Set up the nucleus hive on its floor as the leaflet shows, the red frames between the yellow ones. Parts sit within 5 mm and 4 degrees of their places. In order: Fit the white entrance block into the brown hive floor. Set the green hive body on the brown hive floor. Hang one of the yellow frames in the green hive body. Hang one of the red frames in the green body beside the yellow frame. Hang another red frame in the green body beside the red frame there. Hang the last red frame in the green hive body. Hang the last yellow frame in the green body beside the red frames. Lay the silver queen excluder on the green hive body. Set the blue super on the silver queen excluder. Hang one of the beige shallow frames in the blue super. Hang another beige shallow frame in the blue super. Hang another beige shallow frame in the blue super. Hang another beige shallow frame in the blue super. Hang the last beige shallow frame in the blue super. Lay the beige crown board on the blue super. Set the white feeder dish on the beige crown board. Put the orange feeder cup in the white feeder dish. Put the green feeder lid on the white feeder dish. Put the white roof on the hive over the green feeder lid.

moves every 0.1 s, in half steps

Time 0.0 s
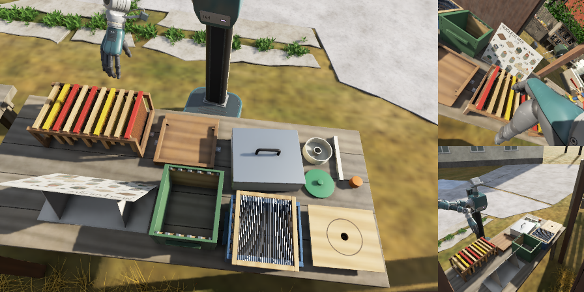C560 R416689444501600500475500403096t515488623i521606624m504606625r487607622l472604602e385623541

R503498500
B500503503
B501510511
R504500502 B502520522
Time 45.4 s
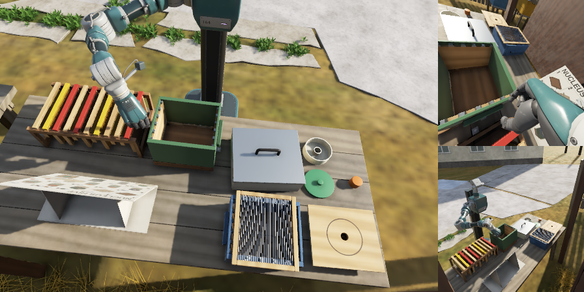C560 R438703392504598519562513422022t515520624i515569625m506544574r490541566l479539559e393670473

R391506563485438497500t500502500i500498500
R391504563486438496500t500505499i501490498m500500499r500500499l500500499e465500558
R389504564486436496500t500501500i500498500m501500500r500499500l500499500
R386504564485436497500t500504500
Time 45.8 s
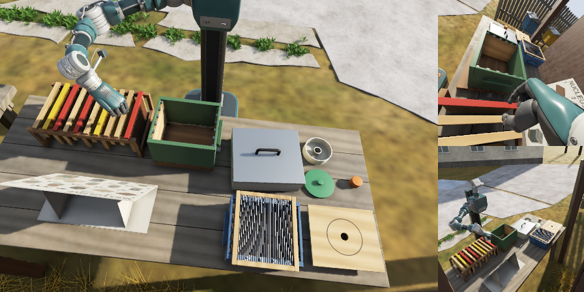C560 R414704404501600509589503455014t515524624i516564625m506544574r490540566l479539559e385671486

R388514562485438497500t500501500i499500500m500500501l500500501
R394528560487442497500t501512497i502488496m500500498r500501498l500501499
R418544548492456499500t500501500i500501500m499500500r500501500l500501500
R453554529494474499500t500504500i500498500
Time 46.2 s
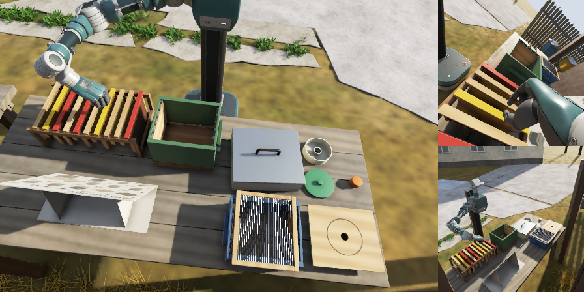C560 R395711414501600500599499488007t516530623i516561624m506544573r490540565l478540559e382672492

R483546511t499496501i498508502
R498524504m500500501
hold
Rt500499501
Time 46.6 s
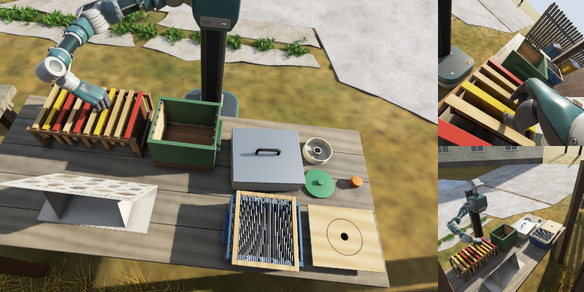C560 R393716414501600500600499491012t515527624i515566625m506544575r490541566l478540559e382674492

hold
hold
R501514502e503494497
R504528502
R503534503500498503500
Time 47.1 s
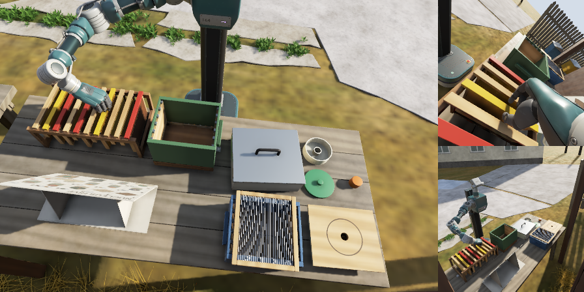C560 R394720414501600500600499490012t515527625i515566625m506544575r490541566l478540559e383673492

R503530503
R501514502500500500500
hold
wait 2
Rt500506500i500496501
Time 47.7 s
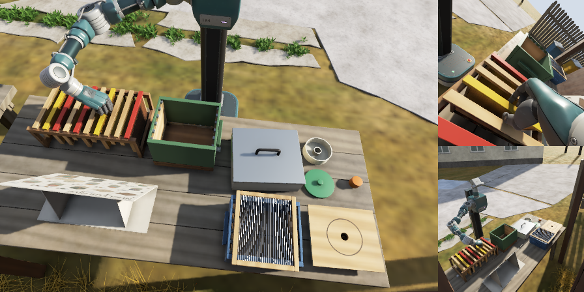C560 R393723414501600500600499491012t515527625i515566625m506544575r490541566l478540559e383675492

hold
Rt500506500i501495500
Rt500506500i501494500
Rt500503499i501494499
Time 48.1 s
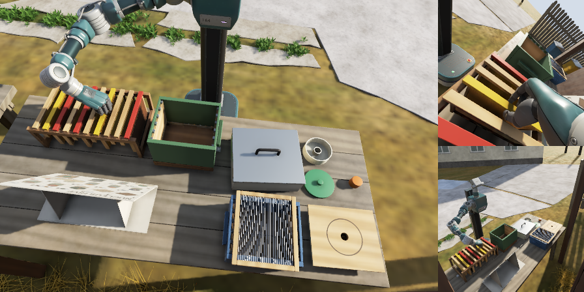C560 R393723414501600500600499491006t515532625i515563626m506544575r490541566l478540559e383675492

Rt501509497i502488497m500500498r500500498l501500499
Rt501515494i502483493m500500497r500500497l501500497
Rt502518494i503482493m500500497
Rt502519494i503482493m500500497r500500497
